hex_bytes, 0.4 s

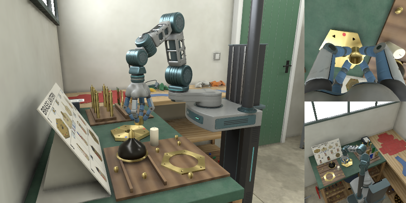R -63 296 926, 1 100 1, -24 1 -97, 36, tips 0 -26 157, 27 0 157, 0 29 157, -28 0 157. Base. Camera 394, 0 24 97, 100 1 0

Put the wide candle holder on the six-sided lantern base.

5CF753986806817818DEF800800800800800800800800800800800800800800800
